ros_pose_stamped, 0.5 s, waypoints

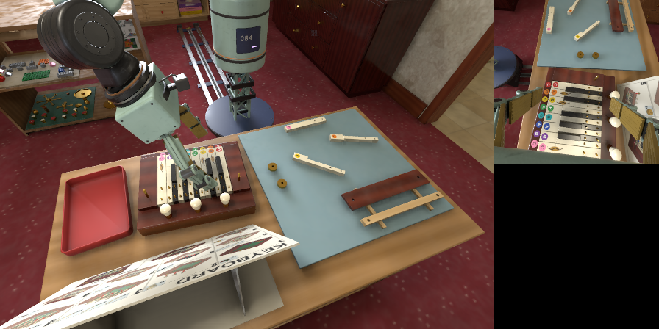R 851 -374 873, 5 42 -90, 99 -11 0, 165. Camera 1246 -414 1332, -58 23 -78, 33 94 2
pose: {position: {x: 0.8511, y: -0.3742, z: 0.8727}, orientation: {x: -0.726, y: -0.652, z: -0.163, w: 0.146}}
gripper: {position: 0.1653}

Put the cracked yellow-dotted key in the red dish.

pose: {position: {x: 0.8519, y: -0.3736, z: 0.8354}, orientation: {x: -0.726, y: -0.652, z: -0.162, w: 0.145}}
